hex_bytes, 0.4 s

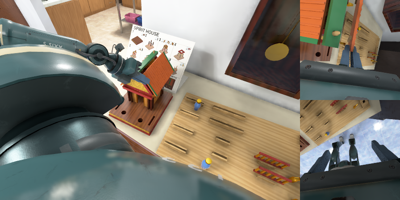R 375 173 29, 0 100 0, 66 0 -75, 110. L -18 377 433, 70 69 19, 70 -60 -39, 5. Base. Head 49 49. Camera 627, 0 75 66, 100 0 0

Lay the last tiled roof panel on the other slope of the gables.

8008008008008008000007FE78181B8088057F4FEE800800800800800
